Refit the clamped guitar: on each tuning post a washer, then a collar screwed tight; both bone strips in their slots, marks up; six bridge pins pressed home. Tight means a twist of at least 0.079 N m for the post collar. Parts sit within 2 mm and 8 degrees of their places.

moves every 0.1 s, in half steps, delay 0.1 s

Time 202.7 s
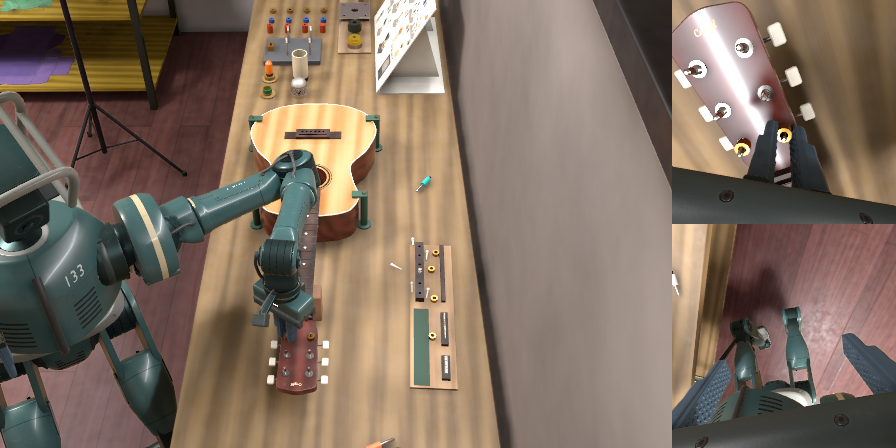C544 R357754423500600501412500452110e285718427 L469809491500600500427500568014e473770564

L501500503500614500500
L501500503501616498500
L501500503500614500500
L501500503500614500500
L502500501500614500500
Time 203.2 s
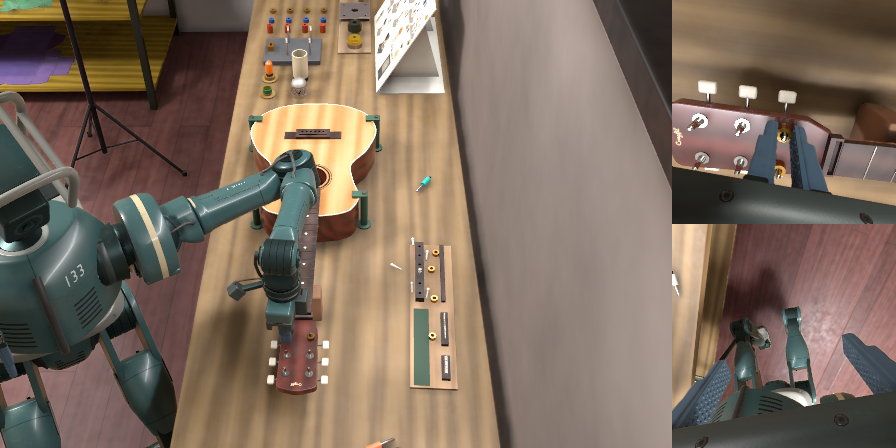C544 R357754423500600501412500452110e285718427 L469809491500600500522500597014e473770565

L502500501502614501500
L502500501500614500500
L502500501500608500500
L502500501500568500500
L502500501500526500500
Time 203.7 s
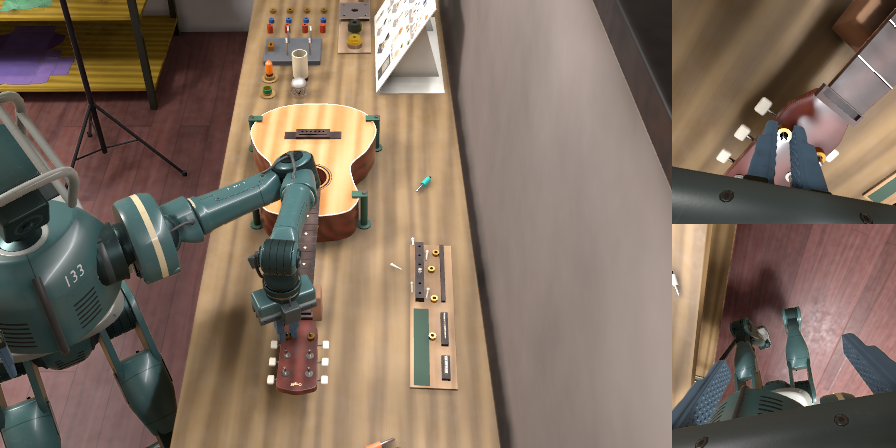C544 R357754423500600501412500452110e285718427 L469809491500600500591500541014e473771564

hold
hold
L502500501500478500512
L502500501500454500500
L502500501500422500500
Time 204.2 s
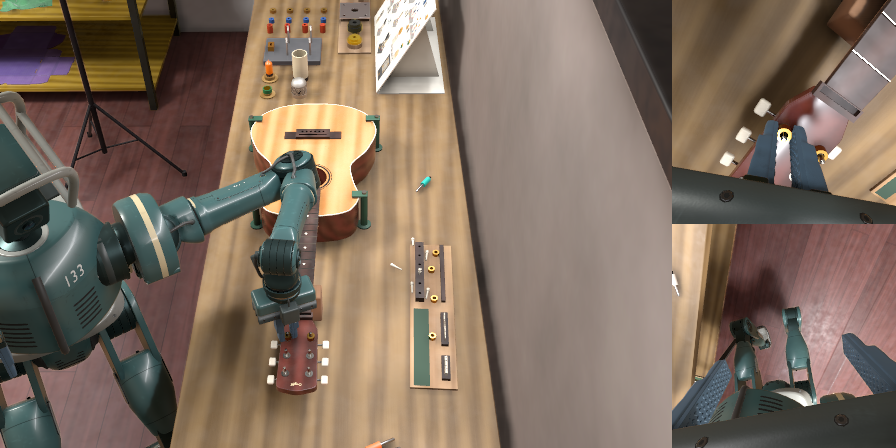C544 R357754423500600501412500452110e285718427 L469809491500600500592500539018e473771564

L500500500500394500500
L498500499500380500500
L498500499500378500500
L500500500500378500500
L500500500500378500500
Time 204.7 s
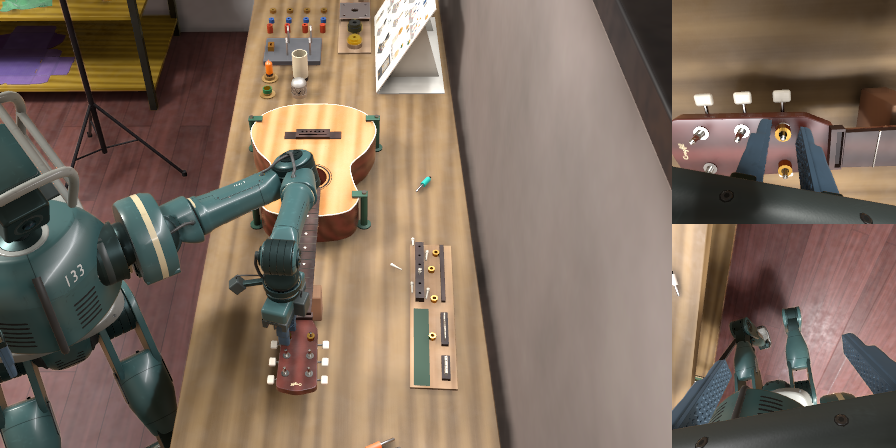C544 R357754423500600501412500452110e285718427 L469809491500600500518500598026e473770564

L500500500500380500500
L500500500500380500500e500500500
L500500500501378498500
L500500500501378498500
L500500500498378499500
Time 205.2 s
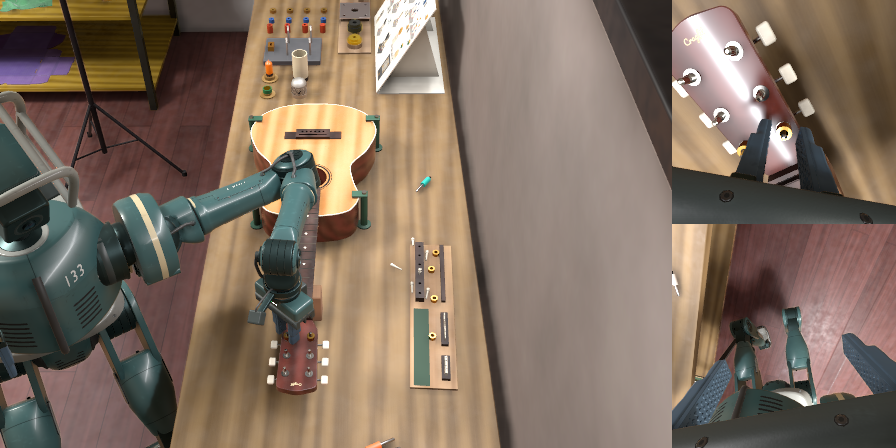C544 R357754423500600501412500452110e285718427 L469809491500600501421499561026e473770564

L500500500498378499500
L500500500500380500500
L500500500500378500500
L500500500500378500500
L498500499500378500500e499494502
